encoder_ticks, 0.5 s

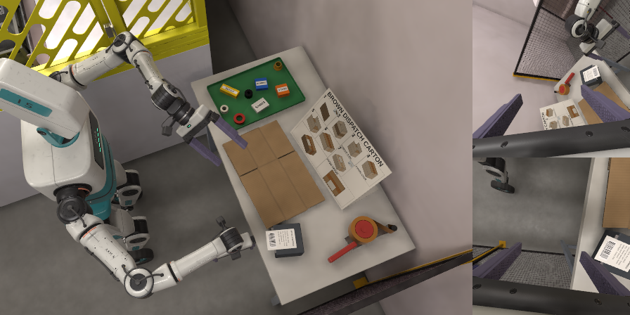R joints 85 62 -87 77 -91 88 -79, 510 -442 150, 0 1 -100, 100 8 1, 128. L joints 116 2 -82 74 82 -52 -31, 565 -208 526, 58 -65 -49, -60 7 -80, 128. Torso joints 386. Base. Camera 475 -689 1664, 9 37 -92, 97 -25 -1
3018,2749,1059,2923,1009,3049,1145,128,3365,2076,1114,2886,2978,1456,1690,128,386,0,0,2048

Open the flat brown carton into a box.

3018,2744,1058,2920,1007,3051,1147,128,3363,2080,1115,2888,2979,1457,1687,128,386,82,0,2051
